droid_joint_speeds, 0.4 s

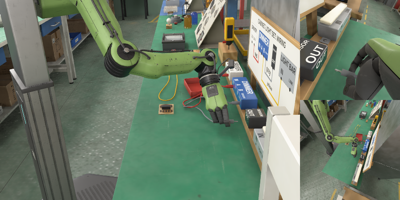R joints -1 41 82 -93 131, 361 -575 28, 22 -23 -95, -63 -78 4, 0, tips 17 36 105, 19 56 107, 6 45 63, -10 43 56. Torso joints 792. Base. Camera -285 -1252 553, 44 80 -42, 86 -50 -6

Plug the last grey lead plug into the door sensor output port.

[0.10, 0.00, -0.11, 0.08, -0.06, 1.00, 0.000, 0.000, 0.000, 0.000, 0.000, 0.000, 0.000, 0.000, 0.000, 0.000, 0.000, 0.000, 0.000, 0.000, 0.000, 0.000]
